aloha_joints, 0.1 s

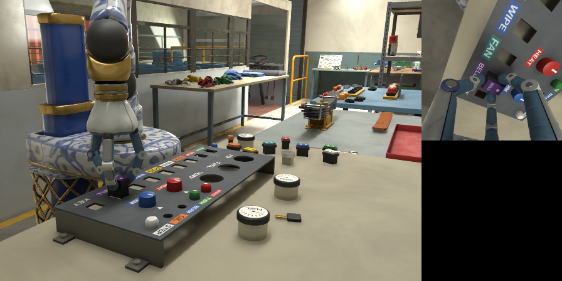R joints 45 28 -5 99 3 51 -52, 375 -360 81, 3 -2 -100, 100 1 3, 28, tips 0 -22 146, 19 11 146, -19 10 147. Torso joints 495. Base. Camera 847 -855 322, -46 85 -24, 88 48 1
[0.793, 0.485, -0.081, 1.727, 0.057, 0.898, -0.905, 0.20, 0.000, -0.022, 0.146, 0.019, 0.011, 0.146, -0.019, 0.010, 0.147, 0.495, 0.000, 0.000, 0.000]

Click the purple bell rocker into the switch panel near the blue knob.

[0.794, 0.494, -0.080, 1.732, 0.058, 0.885, -0.905, 0.09, 0.000, -0.016, 0.143, 0.007, 0.005, 0.141, -0.007, 0.005, 0.142, 0.495, 0.000, 0.000, 0.000]
